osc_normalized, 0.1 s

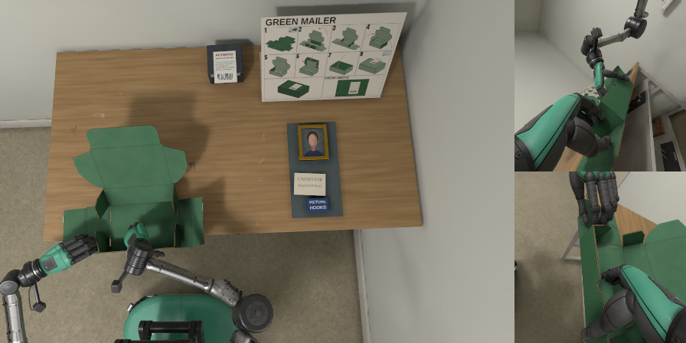R 491 -12 831, -8 -25 -96, 57 78 -25, 96, tips 15 -9 124, 21 104 125, 4 105 125, -13 105 122, -28 102 103. L 477 167 837, 42 -54 -73, -22 71 -66, 31, tips 15 -23 124, 21 -70 125, 4 -69 125, -12 -70 122, -28 -72 109. Base. Camera 526 -355 1928, 18 0 -98, 0 -100 0

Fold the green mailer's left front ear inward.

[0.000, 0.000, 0.000, 0.000, 0.000, 0.000, -1.00, 0.000, 0.000, 0.000, 0.000, 0.000, 0.000, 0.000, 0.000, 0.000, 0.000, 0.000, 0.000, 0.000, 0.000, 0.000, 0.062, -0.038, 0.010, 0.030, -0.008, -0.141, 0.34, 0.000, 0.000, 0.000, 0.000, 0.000, 0.000, 0.000, 0.000, 0.000, 0.000, 0.000, 0.000, 0.000, 0.000, 0.000, 0.000, 0.000, 0.000]
